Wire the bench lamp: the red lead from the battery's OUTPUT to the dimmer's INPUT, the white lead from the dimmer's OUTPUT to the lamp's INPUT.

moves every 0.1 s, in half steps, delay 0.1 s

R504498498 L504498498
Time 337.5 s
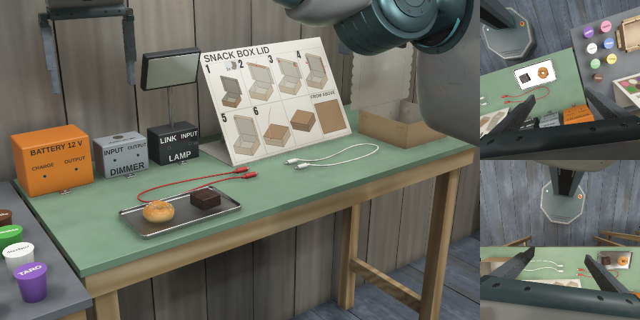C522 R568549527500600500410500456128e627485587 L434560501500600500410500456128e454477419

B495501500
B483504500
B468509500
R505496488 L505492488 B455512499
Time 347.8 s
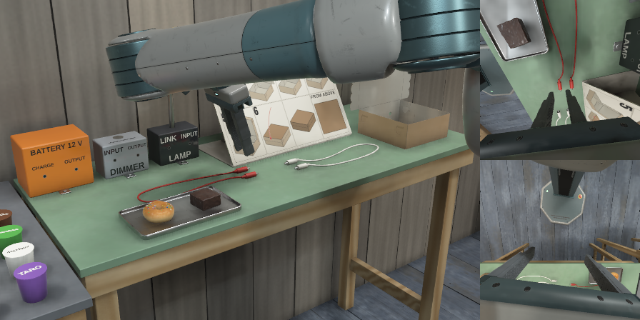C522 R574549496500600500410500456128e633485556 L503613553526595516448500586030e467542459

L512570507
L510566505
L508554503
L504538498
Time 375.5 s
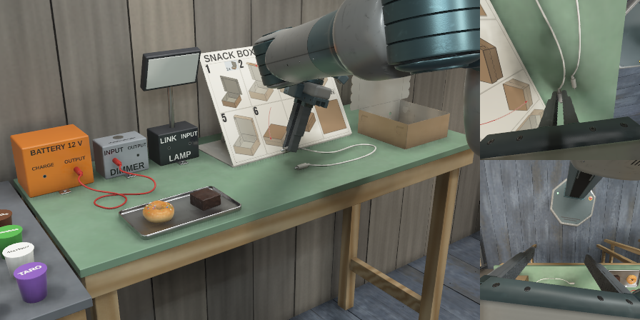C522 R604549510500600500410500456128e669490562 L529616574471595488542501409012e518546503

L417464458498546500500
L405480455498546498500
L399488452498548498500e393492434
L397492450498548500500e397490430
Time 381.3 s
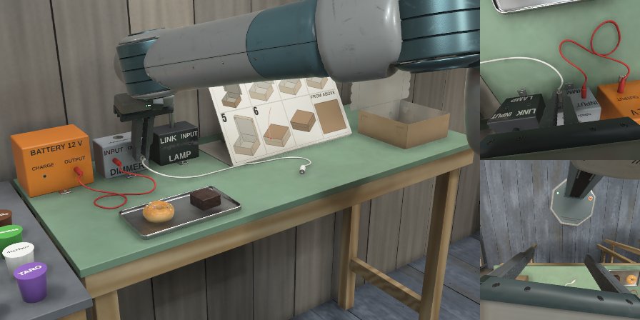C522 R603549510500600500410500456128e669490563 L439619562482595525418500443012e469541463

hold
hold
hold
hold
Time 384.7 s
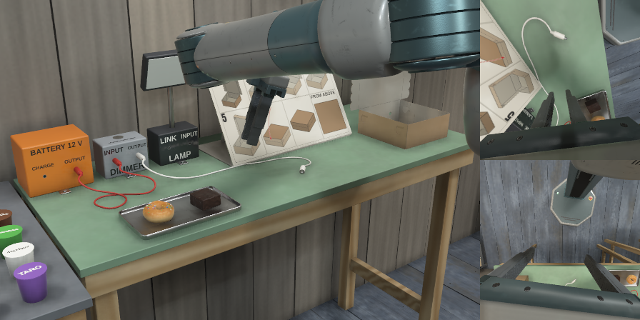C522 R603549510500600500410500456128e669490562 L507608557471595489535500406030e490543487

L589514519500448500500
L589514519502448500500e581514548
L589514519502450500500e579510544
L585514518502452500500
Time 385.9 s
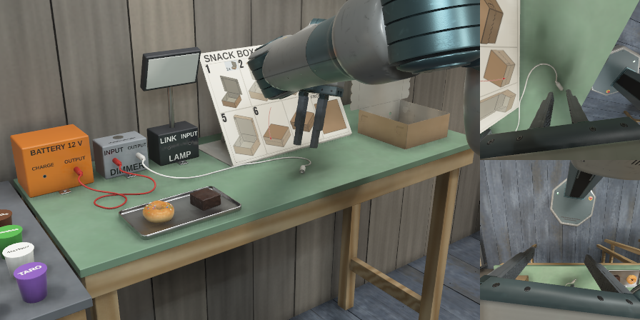C522 R604549510500600500410500456128e669489562 L539614564484595474585500447033e521552502

L500498496
hold
hold
hold
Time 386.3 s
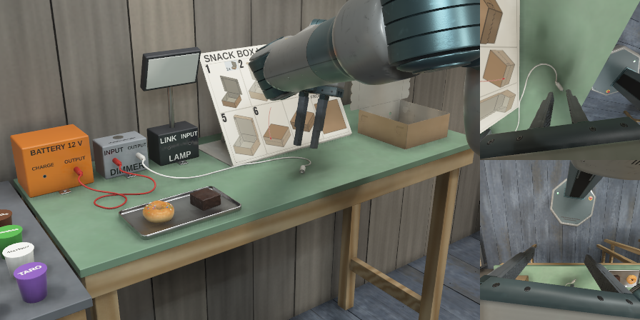C522 R604549510500600500410500456128e669490562 L539614564483595473585500447033e521552502

hold
hold
L498498496
L496498496
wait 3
L496514494500496500500
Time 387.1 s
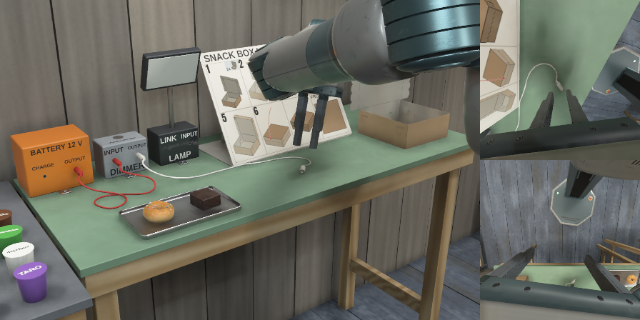C522 R604549510500600500410500456128e669490562 L539614564483595473585500447033e521552502

L495530490500494500500e511530493
L493550487500492500500e513542487
L493560487502492500500e513546487
L495558490
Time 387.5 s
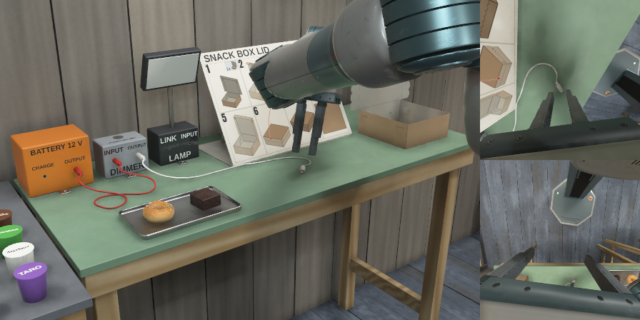C522 R604549510500600500410500456128e669490562 L538619563484595473586500450033e521556501

L496550494
L498536496500498500500
L500526496
hold
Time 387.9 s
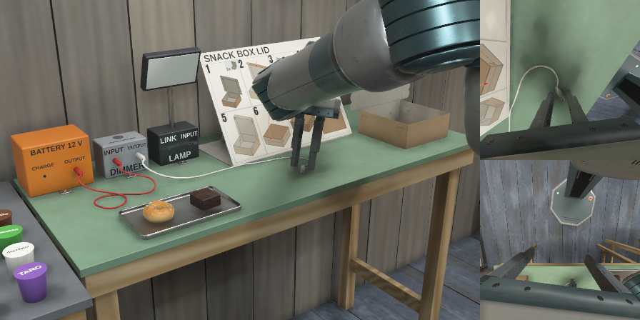C522 R604549510500600500410500456128e669490562 L538628562485595472588500452033e523561499

L500504498
hold
L498500498502500500467
hold
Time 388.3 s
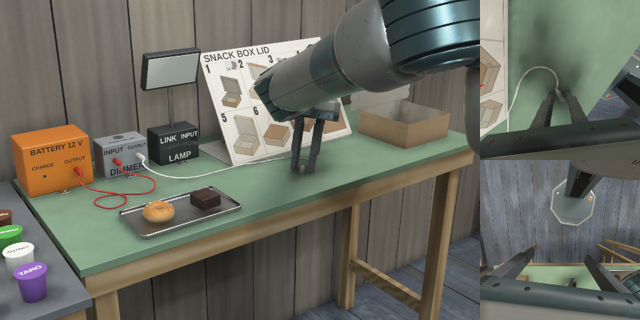C522 R604549510500600500410500456128e669490562 L538629562485595472588500452030e523561499

hold
hold
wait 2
L496478498500502502500
L494456496500508502500
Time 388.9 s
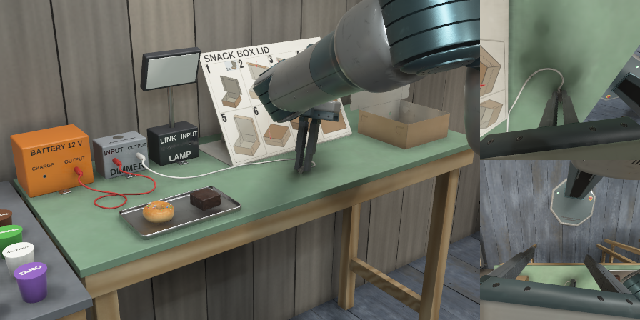C522 R604549510500600500410500456128e669490562 L538629562485595473588500452012e523562499

L488434495502520504500
L481428493502534504500
L471434492504542504500
L461442491504546506500
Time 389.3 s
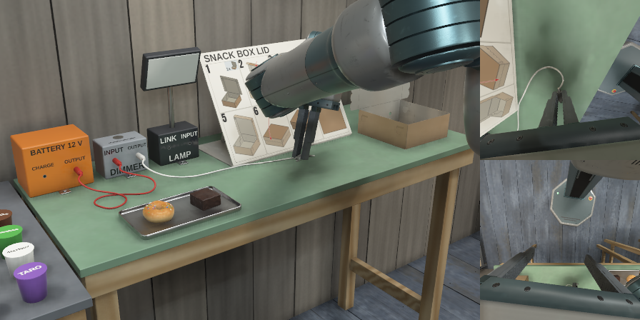C522 R604549510500600500410500456128e669490562 L536619562480595476581503441012e520559498

L449456488504548506500
L441468486506550506500e432484471
L435480481506550504500e424486464
L431486481506550504500
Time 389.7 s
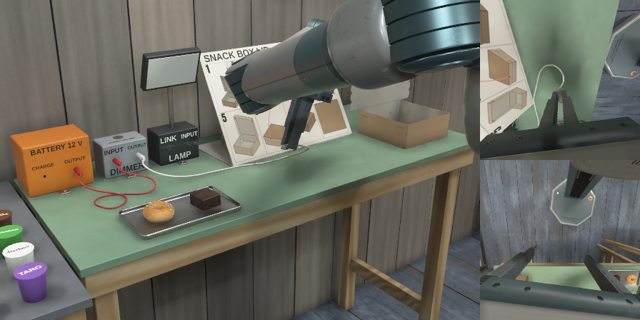C522 R604549510500600500410500456128e669490562 L528612561471595486562508422012e510557495

L429488481506548502500
L429490481506548502500
L429490481508548503500
L429490481508548503500
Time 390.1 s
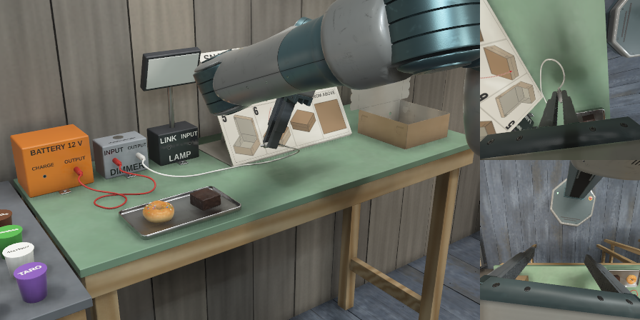C522 R603549510500600500410500456128e669490562 L516611558467594498537512408012e497555487

L429490481508548503500
L431490483508548501500e425484430
L433490483508550501500e427484426
L433490483508550499500e429480424
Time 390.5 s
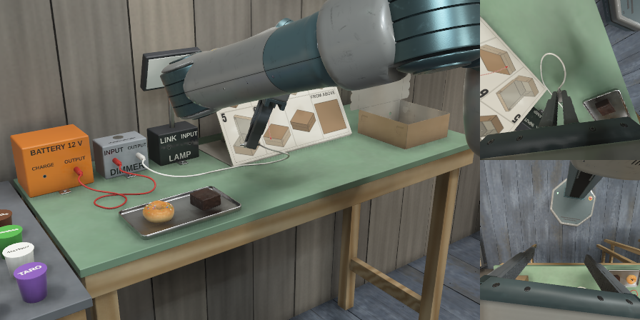C522 R603549510500600500410500456128e669490562 L505609556467594512511516402012e484553477

L435492483508550499500
L437492487508550499500
L440496495508548499500
L444498504508548499500
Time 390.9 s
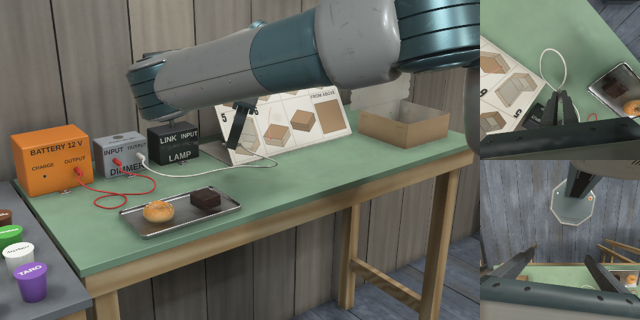C522 R603549510500600500410500456128e669490562 L494608554473593525483521404012e472551464

L449504512508548497500
L454508521508550497500
L458512531508550497500
L461514539508550497500
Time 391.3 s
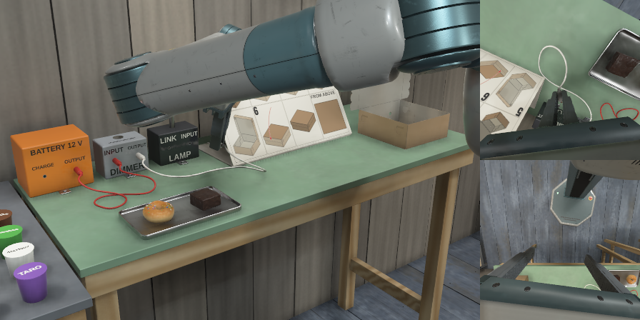C522 R603549510500600500410500456128e669490562 L485610556483592535458525413012e466549454

L464518547508548495500
L468520552508548495500e505502510
L472522554508548495500e510502521
L474522556506546494500
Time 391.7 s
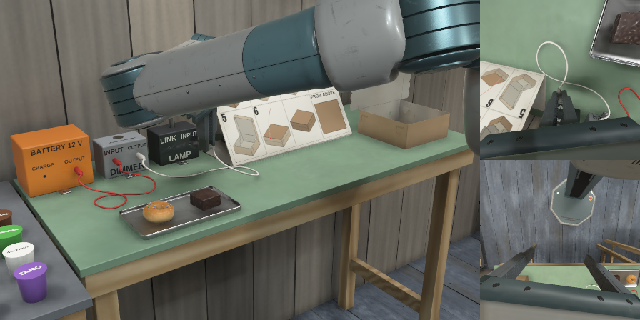C522 R603549510500600500410500456128e669490562 L479613564497591541436530429012e465550452

L472522558506538496500
L468522558504528496500
L472520550504518498500
L477514536
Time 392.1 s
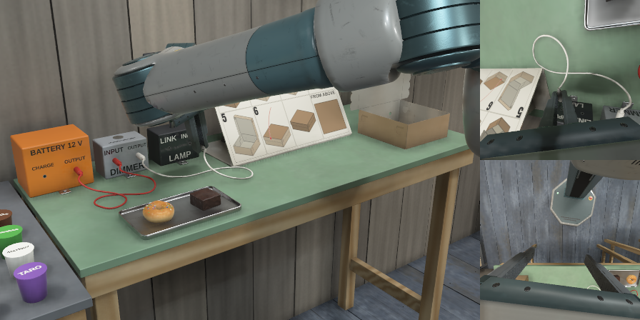C522 R603549510500600500410500456128e669490562 L474617573509590543424534444012e468550458

L486508521
hold
hold
hold
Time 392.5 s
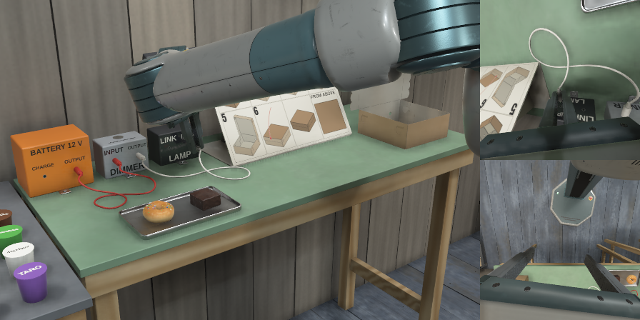C522 R603549510500600500410500456128e669490562 L472619577510590543423534447012e472551463

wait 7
L504496500
hold
hold
hold
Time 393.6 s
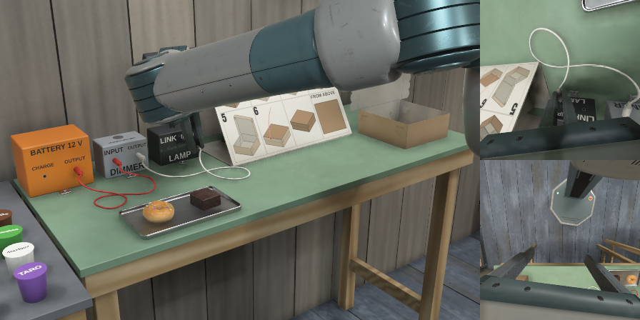C522 R603549510500600500410500456128e669490562 L472619578510590543423534447012e472551463

hold
L500496506498500500500
L497496512496502498500
L495496516
L495498514
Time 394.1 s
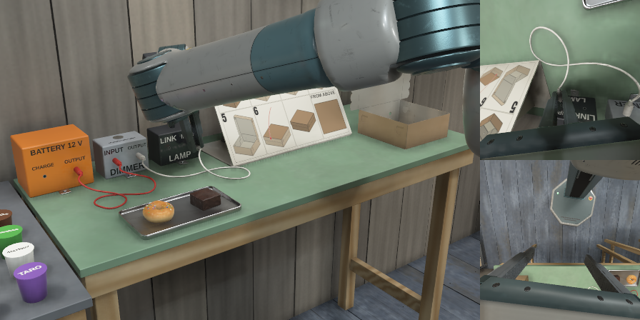C522 R603549510500600500410500456128e669490562 L472619579511590542423534447012e473551465

L495498510
L493496510
L491496511
L491496515
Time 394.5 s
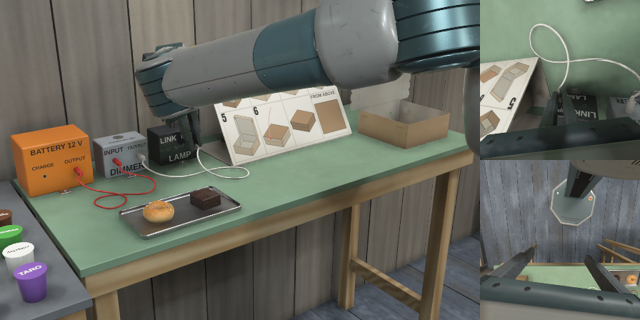C522 R603549510500600500410500456128e669490562 L471619581511590542423534447012e475550468

L489498519
L489498519
L489498517
L493498514
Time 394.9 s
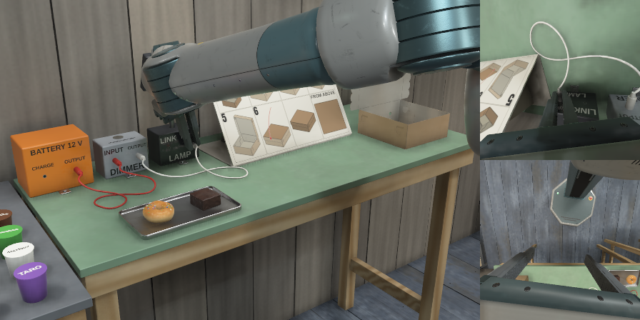C522 R603549509500600500410500456128e669490562 L469619583512591540422534447012e478549472

hold
hold
hold
L500498504
L504498498
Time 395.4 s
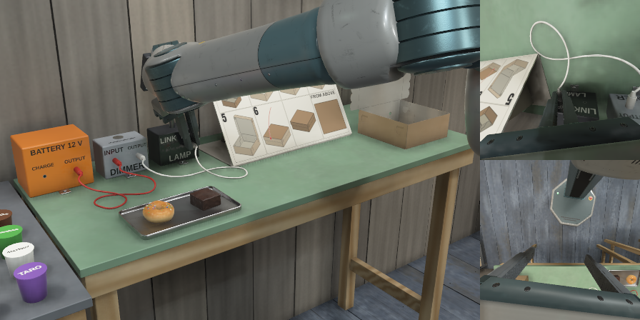C522 R603549509500600500410500456128e669490562 L469619583512591540422534447012e478549473

L506498496
hold
hold
hold
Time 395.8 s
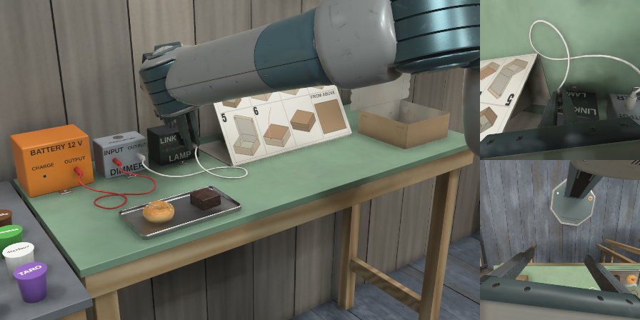C522 R603549510500600500410500456128e669490563 L469619583511590542423534446012e477550470

hold
hold
L504496496500500500518
hold
L504496496
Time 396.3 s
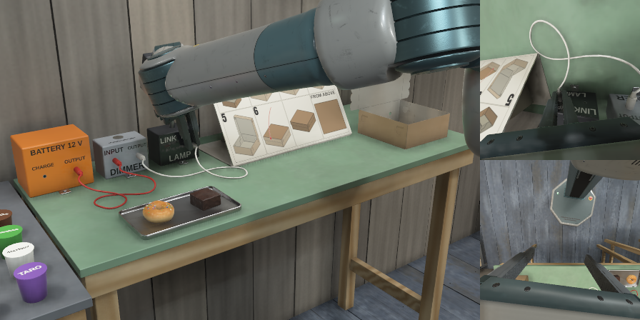C522 R603549510500600500410500456128e669490562 L470619583511590542423534446029e476550470

hold
L502498498
hold
hold
L499476488
